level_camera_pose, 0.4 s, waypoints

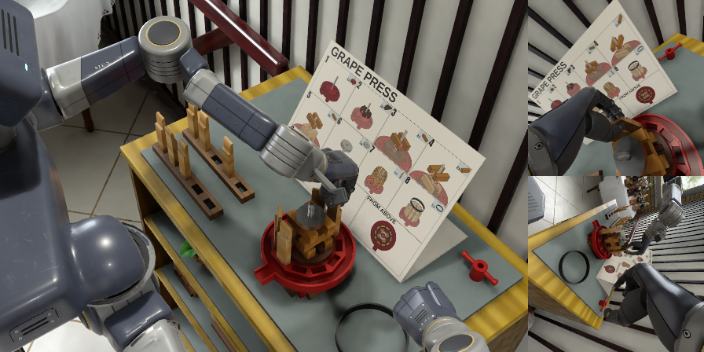R 253 905 500, 46 82 34, -59 0 81, 29, tips 15 16 125, 15 77 125, 6 43 74, -10 41 66, -21 39 60. L 136 977 808, 1 100 5, -79 3 -62, 2, tips 15 -36 124, 24 -53 126, 6 -54 124, -10 -43 56, -22 -42 51. Base. Camera 1143, 0 75 66, 100 0 0
R563726375546582534441500581029t500500500i500500500m500500500r500500500l500500500 L534744452501600505421503438002t500500500i500500500m500500500r500500500l500500500 B500500500

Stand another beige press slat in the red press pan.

Ri500499500m500500499r500500499 L534742452500600505421503438011t500505500i500495500m500495500
